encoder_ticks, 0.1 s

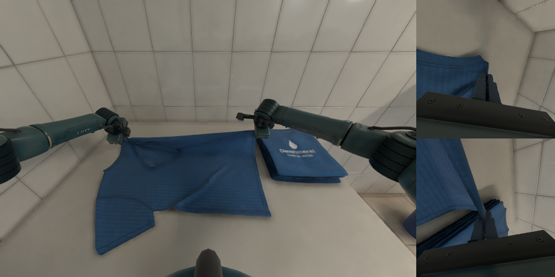R joints 85 32 -89 75 -129 68 -35, 682 -224 929, 60 -16 -78, 79 -3 62, 4. L joints 87 38 -104 51 -105 49 -66, 703 407 873, 53 20 -83, 85 -4 53, 3. Torso joints 358. Base. Head 0 36. Camera 117 0 1302, 81 0 -59, 0 -100 0
3011,2414,1036,2896,585,2821,1652,4,3038,2485,860,2630,848,2602,1302,3,358,0,0,2048,2049,2458

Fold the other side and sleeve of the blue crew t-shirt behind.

2997,2419,1030,2908,561,2806,1674,2,3021,2456,867,2575,864,2596,1277,1,358,0,0,2048,2050,2458
